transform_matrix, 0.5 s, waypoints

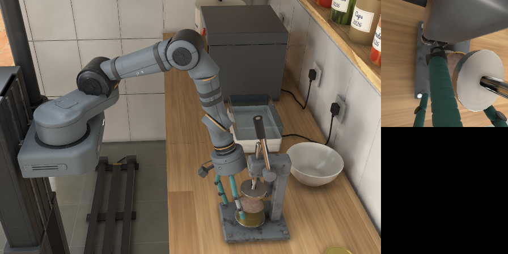R 587 -58 66, 29 -24 -93, 72 -59 37, 118. Camera 347 -988 1020, 6 82 -57, 100 -7 0
matrix: 0.636 0.716 0.287 0.587 0.772 -0.589 -0.240 -0.058 -0.003 0.374 -0.927 0.066; gripper: 0.118

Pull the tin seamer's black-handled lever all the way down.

matrix: 0.673 0.713 0.196 0.539 0.738 -0.633 -0.232 -0.035 -0.041 0.301 -0.953 0.126; gripper: 0.078
